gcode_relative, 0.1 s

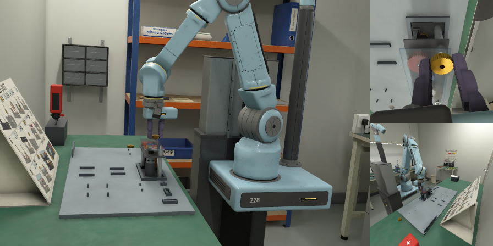R 15 -343 116, 0 0 -100, -21 98 0, 24. Base. Camera 1244 -527 383, -96 23 -18, 22 97 6

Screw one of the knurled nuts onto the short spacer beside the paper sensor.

G91 G1 X-2.1 Y0.5 Z0.0 A0.1 B0.0 C-11.8 S17.7
